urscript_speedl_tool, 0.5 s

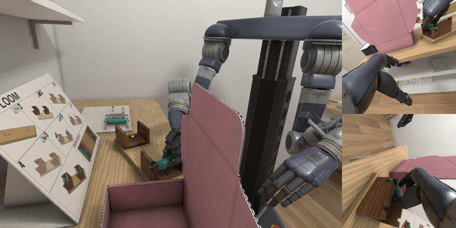R 4 318 498, -49 79 -36, 53 -6 -84, 8, tips 15 31 124, 15 64 125, 7 45 63, -10 43 56, -22 41 51. L 274 343 415, -35 93 10, 82 25 51, 96, tips 15 12 123, 21 -106 124, 4 -106 125, -13 -107 122, -28 -104 102. Base. Camera 391, 1 34 94, 100 -3 0

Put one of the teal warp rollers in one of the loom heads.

speedl(in_tool([0.010, -0.001, 0.013, 0.00, 0.00, 0.00]), a=5) # right
rq_move(255) # right
set_thumb([0.000, 0.000, 0.000]) # right
set_index([0.000, 0.000, 0.000]) # right
set_middle([0.000, 0.000, 0.000]) # right
set_ring([0.000, 0.000, 0.000]) # right
set_little([0.000, 0.000, 0.000]) # right
speedl(in_tool([0.000, 0.000, 0.000, 0.00, 0.00, 0.00]), a=5) # left
rq_move(0) # left
set_thumb([0.000, 0.000, 0.000]) # left
set_index([0.000, 0.000, 0.000]) # left
set_middle([0.000, 0.000, 0.000]) # left
set_ring([0.000, 0.000, 0.000]) # left
set_little([0.000, 0.000, 0.000]) # left
set_base([0.000, 0.000, 0.000])
